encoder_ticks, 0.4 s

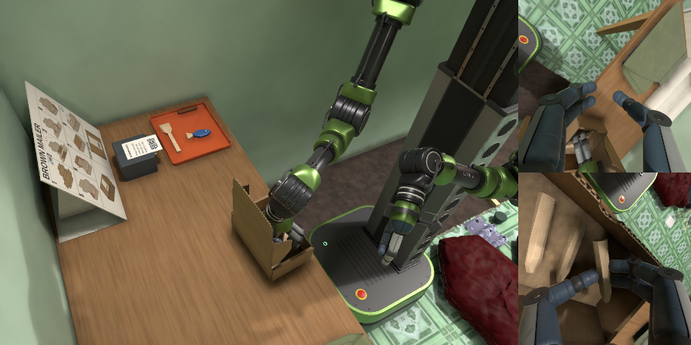R joints -31 25 72 -20 -89 -110, 538 56 33, -25 20 -95, -72 62 32, 12, tips 0 -16 129, 12 13 130, -12 13 130. L joints -20 -26 141 -54 -76 -126, 387 257 176, 32 27 -91, 69 58 42, 23, tips 0 21 146, 12 -20 147, -12 -20 147. Torso joints 652. Base. Camera 915 513 1019, -34 -56 -76, -88 46 5
1697,2329,2862,1815,1032,799,12,0,-16,129,12,13,130,-12,13,130,1820,1749,3652,1435,1179,616,23,0,21,146,12,-20,147,-12,-20,147,652,0,0,2048

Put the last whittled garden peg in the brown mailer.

1697,2329,2816,1814,1081,813,0,0,-12,127,12,10,128,-12,9,129,1821,1749,3652,1435,1179,616,23,0,20,146,12,-20,147,-12,-20,147,652,0,0,2048
